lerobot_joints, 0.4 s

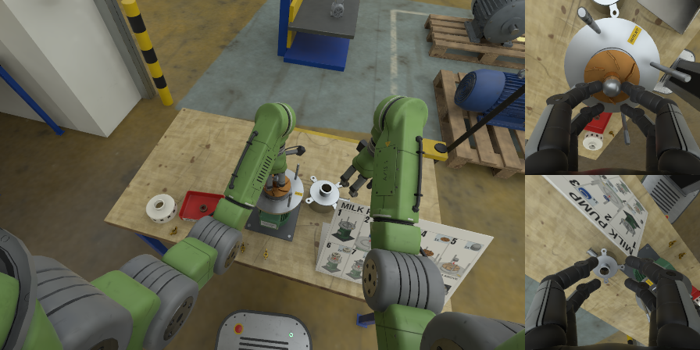R joints 4 -17 87 43 118 150 -11, 498 -229 1065, 0 0 -100, -56 83 0, 36, tips 18 -26 147, 18 26 147, -18 26 147, -18 -26 146. L joints -22 22 18 79 108 162 146, 531 18 1003, 0 0 -100, -96 -28 0, 24, tips 18 19 147, 18 -21 147, -18 -20 147, -18 20 146. Torso joints 824. Base. Head 6 56. Camera 105 6 1658, 56 5 -83, 10 -100 0
{"right_j1.pos": 4.3, "right_j2.pos": -16.5, "right_j3.pos": 87.4, "right_j4.pos": 42.8, "right_j5.pos": 117.9, "right_j6.pos": 150.5, "right_j7.pos": -10.8, "right_grip.pos": 29, "right_thumb_x.pos": 18.3, "right_thumb_y.pos": -26.4, "right_thumb_z.pos": 146.6, "right_index_x.pos": 18.4, "right_index_y.pos": 25.8, "right_index_z.pos": 146.6, "right_middle_x.pos": -18.4, "right_middle_y.pos": 25.7, "right_middle_z.pos": 146.5, "right_ring_x.pos": -18.4, "right_ring_y.pos": -25.9, "right_ring_z.pos": 146.3, "left_j1.pos": -21.8, "left_j2.pos": 21.5, "left_j3.pos": 17.5, "left_j4.pos": 78.6, "left_j5.pos": 107.7, "left_j6.pos": 161.8, "left_j7.pos": 145.8, "left_grip.pos": 19, "left_thumb_x.pos": 18.3, "left_thumb_y.pos": 18.8, "left_thumb_z.pos": 146.5, "left_index_x.pos": 18.4, "left_index_y.pos": -20.8, "left_index_z.pos": 146.7, "left_middle_x.pos": -18.4, "left_middle_y.pos": -19.6, "left_middle_z.pos": 146.5, "left_ring_x.pos": -18.4, "left_ring_y.pos": 19.9, "left_ring_z.pos": 146.4, "t1.pos": 823.6, "forward.pos": 0.0, "left.pos": 0.0, "turn_left.pos": 0.0, "pan.pos": 5.5, "tilt.pos": 55.9}

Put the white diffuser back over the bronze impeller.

{"right_j1.pos": 4.3, "right_j2.pos": -16.6, "right_j3.pos": 87.5, "right_j4.pos": 42.8, "right_j5.pos": 117.9, "right_j6.pos": 150.5, "right_j7.pos": -10.8, "right_grip.pos": 29, "right_thumb_x.pos": 18.3, "right_thumb_y.pos": -26.6, "right_thumb_z.pos": 146.6, "right_index_x.pos": 18.4, "right_index_y.pos": 25.8, "right_index_z.pos": 146.6, "right_middle_x.pos": -18.4, "right_middle_y.pos": 25.8, "right_middle_z.pos": 146.5, "right_ring_x.pos": -18.4, "right_ring_y.pos": -25.2, "right_ring_z.pos": 145.9, "left_j1.pos": -21.7, "left_j2.pos": 21.2, "left_j3.pos": 18.7, "left_j4.pos": 77.4, "left_j5.pos": 108.6, "left_j6.pos": 160.8, "left_j7.pos": 139.6, "left_grip.pos": 4, "left_thumb_x.pos": 18.3, "left_thumb_y.pos": 2.9, "left_thumb_z.pos": 139.5, "left_index_x.pos": 18.4, "left_index_y.pos": 4.5, "left_index_z.pos": 135.6, "left_middle_x.pos": -18.4, "left_middle_y.pos": 4.1, "left_middle_z.pos": 136.1, "left_ring_x.pos": -18.4, "left_ring_y.pos": -3.9, "left_ring_z.pos": 135.9, "t1.pos": 823.6, "forward.pos": -0.1, "left.pos": 0.0, "turn_left.pos": 0.0, "pan.pos": 5.5, "tilt.pos": 55.9}
